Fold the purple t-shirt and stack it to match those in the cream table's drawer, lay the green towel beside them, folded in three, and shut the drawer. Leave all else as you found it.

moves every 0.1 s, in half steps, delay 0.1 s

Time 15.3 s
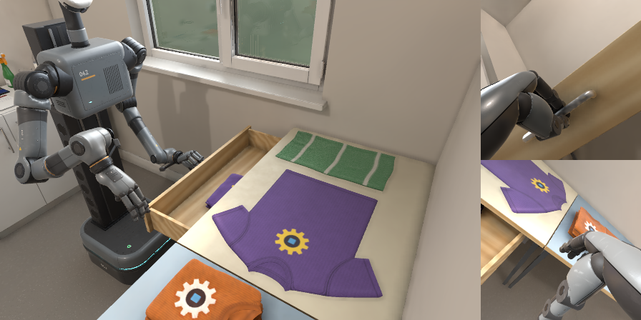C534 R414662433500600500584500446096t517487622i529606623m506607625r482607621e318657471 L450714547576543451464590523000t516462622i524452624m506454621r487452620e352662620

L486494508
L486494508
L486494508
L486494508
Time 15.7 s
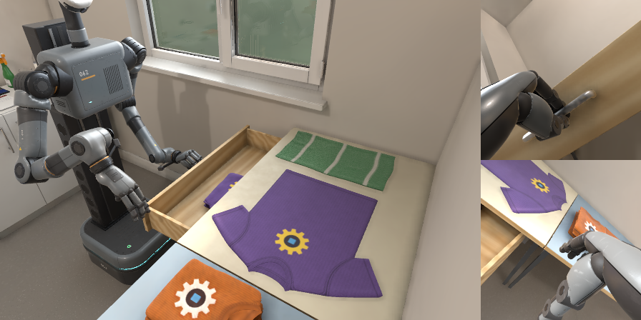C534 R414662433500600500584500446096t517487622i529606623m506607625r482607621e318657471 L448714549576543451464590523000t516462622i524452624m506454621r487452620e350661621

L486494508
L486494508
L485494509
L485494509
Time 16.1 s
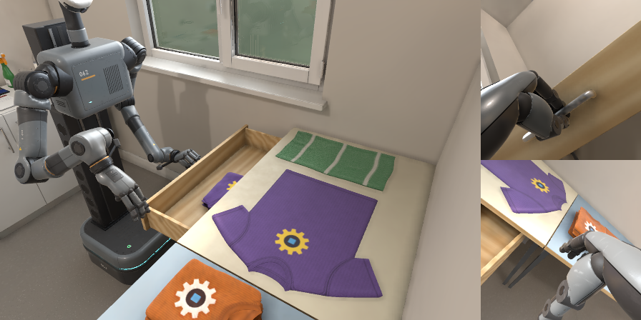C534 R414662433500600500584500446096t517487622i529606623m506607625r482607621e318657471 L446714550576543451464590523000t516462622i524452624m506454621r487452620e349660622

L486494508
L486494508
L486494508
L486494508
